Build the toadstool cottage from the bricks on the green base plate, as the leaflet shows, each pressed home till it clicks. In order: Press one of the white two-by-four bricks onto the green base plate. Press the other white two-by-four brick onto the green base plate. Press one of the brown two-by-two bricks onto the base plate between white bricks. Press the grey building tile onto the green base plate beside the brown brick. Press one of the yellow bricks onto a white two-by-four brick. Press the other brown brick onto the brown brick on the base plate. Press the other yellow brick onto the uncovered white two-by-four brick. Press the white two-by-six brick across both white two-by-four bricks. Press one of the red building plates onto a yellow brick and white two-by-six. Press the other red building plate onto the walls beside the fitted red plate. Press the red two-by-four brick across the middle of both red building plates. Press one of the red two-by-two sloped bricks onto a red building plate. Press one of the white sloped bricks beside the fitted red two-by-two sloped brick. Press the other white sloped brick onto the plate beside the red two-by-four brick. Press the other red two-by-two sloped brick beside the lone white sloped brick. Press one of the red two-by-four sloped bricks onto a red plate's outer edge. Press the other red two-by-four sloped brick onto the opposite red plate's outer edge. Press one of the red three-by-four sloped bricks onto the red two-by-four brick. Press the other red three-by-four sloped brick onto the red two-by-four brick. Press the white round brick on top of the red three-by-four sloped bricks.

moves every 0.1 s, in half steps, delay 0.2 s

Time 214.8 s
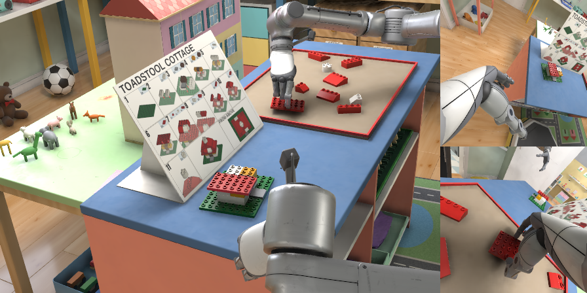C528 R535668630505600499482500402033t514517626i516585627m507547574r489544566e620627655 L512633423549557566584450480104t509510633i525388635m506387635r489387631e591608365

R479462389499504496500t501509498i501491498m500501497r500501498
R470478375499506496500t501510498i502490498r500501498
R462490374497508497500t501511498m500500498r500501498
R451498375497508497500
R444500378497506497500t501511498m500500498r500500498
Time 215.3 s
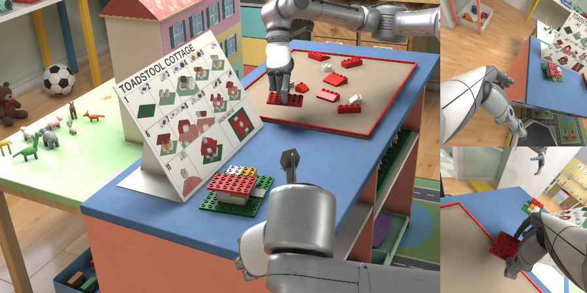C528 R530656608508600500479501402033t514517626i517585627m507548570r489546563e611625654 L512633423549557566584450480104t509510633i525388635m506387635r489387631e591608365

R438502379497506497500
R436502380495508497500
R434502381495508497500
R436502380497508499500
R442502378497508499500
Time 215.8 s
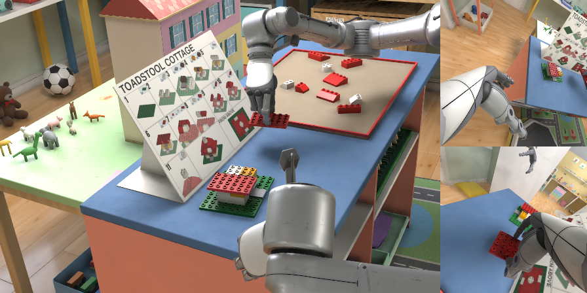C528 R515655576512599497473501404033t514517626i517585628m507548568r489546560e588632642 L512633423549557566584450480104t509510633i525388635m506387635r489387631e591608365

R448504378497508499500
R458506389497506499500
R469506407
R478508429498504501500
R485510450
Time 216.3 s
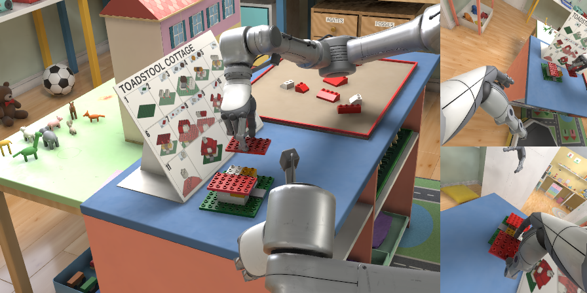C528 R501656545516599495467501406033t514517626i517585628m507548568r489546560e566635622 L512633423549557566584450480104t509510633i525388635m506387635r489387631e591608365

R493514473
R497514491
R502514499
hold
hold
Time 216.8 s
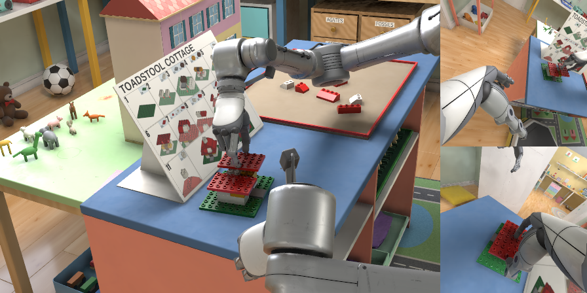C528 R497658533516599495465500406033t514517626i517585628m507548568r489546560e561637613 L512633423549557566584450480104t509510633i525388635m506387635r489387631e591608364

hold
R501508502498504501500
R501512502495506504500
R500512500
R501508497
